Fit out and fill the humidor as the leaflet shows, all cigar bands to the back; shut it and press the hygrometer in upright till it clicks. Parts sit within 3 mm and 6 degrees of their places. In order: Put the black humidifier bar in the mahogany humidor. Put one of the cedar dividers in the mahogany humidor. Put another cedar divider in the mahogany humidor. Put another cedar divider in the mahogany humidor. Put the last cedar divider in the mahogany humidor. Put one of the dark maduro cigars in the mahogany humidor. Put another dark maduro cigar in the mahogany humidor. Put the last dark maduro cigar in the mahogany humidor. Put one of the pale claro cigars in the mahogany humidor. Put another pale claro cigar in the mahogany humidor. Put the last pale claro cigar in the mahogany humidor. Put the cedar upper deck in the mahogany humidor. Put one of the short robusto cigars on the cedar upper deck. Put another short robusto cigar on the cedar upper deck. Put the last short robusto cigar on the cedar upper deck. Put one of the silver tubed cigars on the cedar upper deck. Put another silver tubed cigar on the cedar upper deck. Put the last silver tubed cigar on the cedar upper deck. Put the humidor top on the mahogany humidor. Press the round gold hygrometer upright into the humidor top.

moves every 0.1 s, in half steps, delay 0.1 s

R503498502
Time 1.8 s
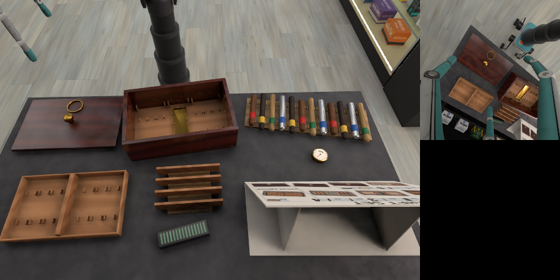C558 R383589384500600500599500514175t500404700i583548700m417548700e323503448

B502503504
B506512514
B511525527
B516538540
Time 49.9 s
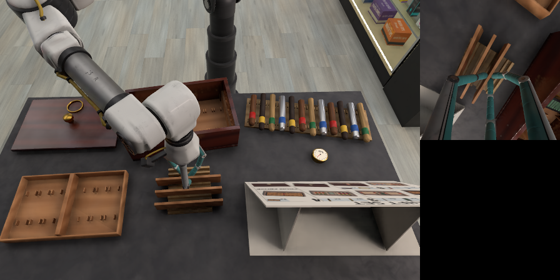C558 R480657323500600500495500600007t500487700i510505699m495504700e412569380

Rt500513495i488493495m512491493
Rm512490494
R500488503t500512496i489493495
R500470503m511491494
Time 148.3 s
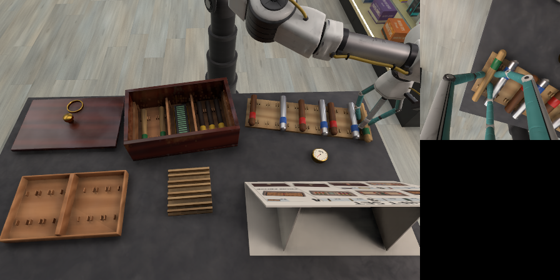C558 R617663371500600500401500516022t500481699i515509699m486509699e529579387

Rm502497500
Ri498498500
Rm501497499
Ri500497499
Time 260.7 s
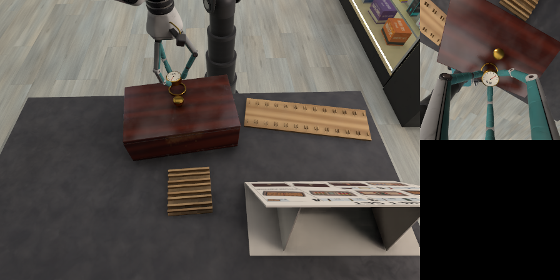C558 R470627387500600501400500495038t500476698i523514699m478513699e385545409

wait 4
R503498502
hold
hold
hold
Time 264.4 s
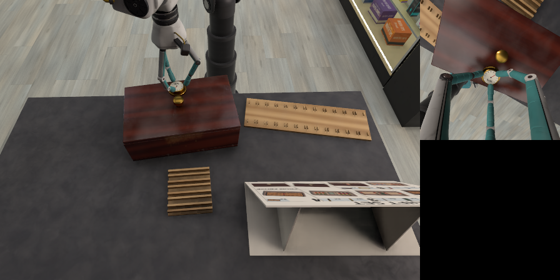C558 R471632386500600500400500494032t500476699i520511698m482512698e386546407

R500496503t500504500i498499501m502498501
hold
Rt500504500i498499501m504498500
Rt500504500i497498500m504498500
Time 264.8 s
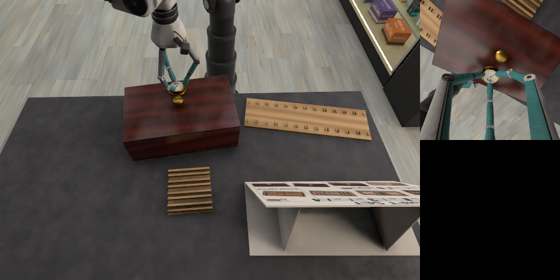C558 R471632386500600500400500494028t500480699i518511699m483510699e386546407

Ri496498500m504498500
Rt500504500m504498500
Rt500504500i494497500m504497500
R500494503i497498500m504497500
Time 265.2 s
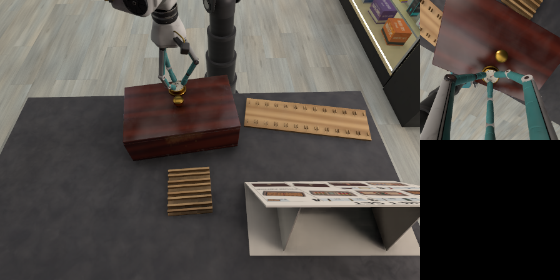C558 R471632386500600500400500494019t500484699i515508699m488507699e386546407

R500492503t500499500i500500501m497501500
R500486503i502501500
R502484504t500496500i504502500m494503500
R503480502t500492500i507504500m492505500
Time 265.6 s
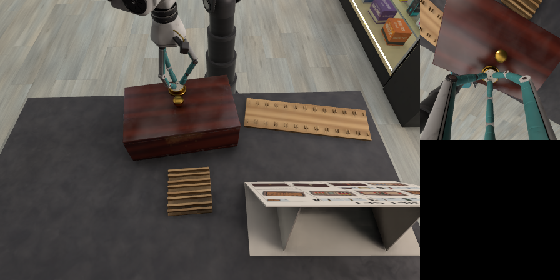C558 R471631386500600500400500494016t500485699i513507700m488507699e386546407

R503476502t500496500i504502500m497502500
R503468502t500493500i506504500m494504500
R500454503t500497500i503502500m497502500
R499432504t500491500i508504500m492505500
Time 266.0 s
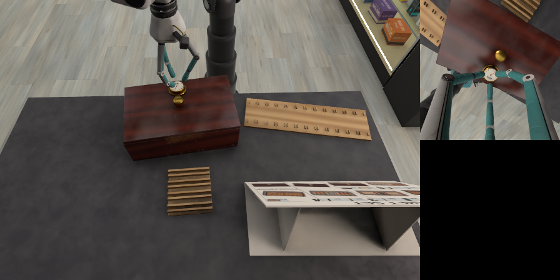C558 R471628386500600500400500494029t500479699i518511699m482510699e386546407

R502410504t500497500i503502500m497502500
R502394504t500493500i507504500m494504500
R502392504t500497500i503502500m497502500
R502410504t500494500i505503500m495503500
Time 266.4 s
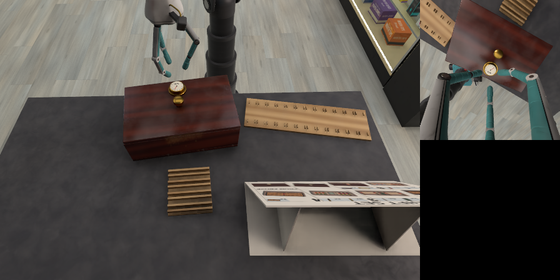C558 R471615386500600499400500494044t500472699i525514700m475514699e385545408

R502434504
R503464502
hold
hold
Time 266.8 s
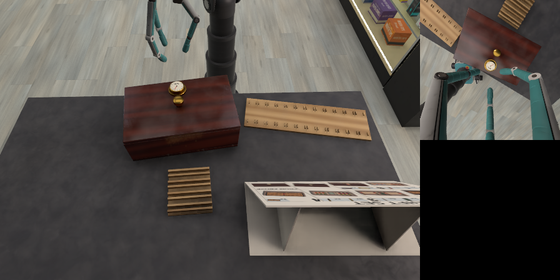C558 R471602386500600499400500494055t500466699i529517700m471517699e386545406

hold
hold
hold
hold
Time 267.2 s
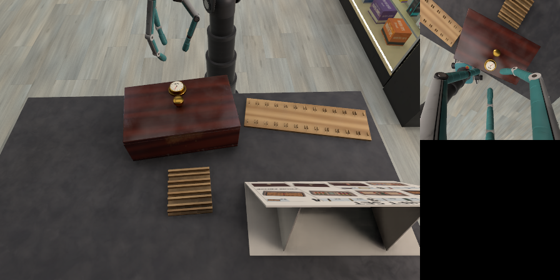C558 R471602386500600500400500494056t500466699i530517700m471517699e387546406

hold
hold
hold
hold
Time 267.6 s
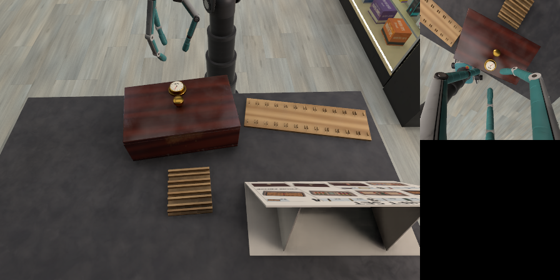C558 R471602386500600500400500494056t500466699i530517700m471517699e387546406

done
